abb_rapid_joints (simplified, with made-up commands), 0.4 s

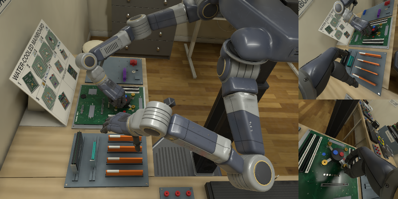R joints -6 67 -75 38 97 -99 -118, 452 38 57, -1 0 -100, -94 33 0, 13, tips 16 34 123, 23 62 125, 6 62 125, -10 41 65, -21 39 59. L joints 87 62 -73 108 86 -81 -30, 413 310 192, 0 0 -100, -71 70 0, 96, tips 15 12 123, 21 -106 124, 4 -106 125, -13 -107 122, -28 -104 102. Torso joints 609. Base. Camera 424 746 825, -12 -69 -72, -99 6 10
T_ROB_R: MoveAbsJ [-5.7,67.5,-74.6,38.1,97.0,-99.2,-117.6], v10, fine, tool0;
T_ROB_R: g_MoveTo 12.6;
T_ROB_R: Set_thumb [15.7,34.4,123.2];
T_ROB_R: Set_index [23.3,61.7,124.5];
T_ROB_R: Set_middle [6.5,62.3,124.6];
T_ROB_R: Set_ring [-9.5,40.5,65.1];
T_ROB_R: Set_little [-21.2,39.5,58.8];
T_ROB_L: MoveAbsJ [86.5,62.0,-72.7,107.7,85.6,-81.3,-30.4], v10, fine, tool0;
T_ROB_L: g_MoveTo 96.0;
T_ROB_L: Set_thumb [15.0,12.0,123.1];
T_ROB_L: Set_index [21.1,-105.7,124.2];
T_ROB_L: Set_middle [4.0,-106.2,125.3];
T_ROB_L: Set_ring [-12.5,-106.9,121.5];
T_ROB_L: Set_little [-28.2,-104.4,102.2];
Set_torso [608.8];
Set_base [0.0,0.0,0.0];

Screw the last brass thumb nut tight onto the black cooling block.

T_ROB_R: g_MoveTo 19.3;
T_ROB_R: Set_thumb [15.4,29.6,124.6];
T_ROB_R: Set_index [23.3,64.1,125.1];
T_ROB_R: Set_middle [6.5,63.3,125.2];
T_ROB_R: Set_ring [-10.5,40.5,65.6];
T_ROB_R: Set_little [-21.0,38.5,59.1];
Set_base [0.1,0.0,0.0];
